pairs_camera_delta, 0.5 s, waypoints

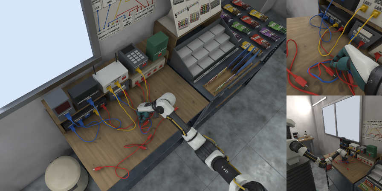R -12 141 1217, -18 74 64, -91 -38 18, 0, tips 15 40 126, 18 49 125, 6 44 72, -10 40 63, -21 39 57. Base. Camera 1967, 5 -50 -86

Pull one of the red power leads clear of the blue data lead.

position x=-2 y=-2 z=-7 thumb thumb_x=+2 thumb_y=+26 thumb_z=-10 index index_x=+4 index_y=-22 index_z=-11 middle middle_x=+0 middle_y=+0 middle_z=-6 ring ring_x=+0 ring_y=+0 ring_z=-5 little little_x=+0 little_y=+1 little_z=-3 | base forward=+0 left=+0 turn_left=+0.0
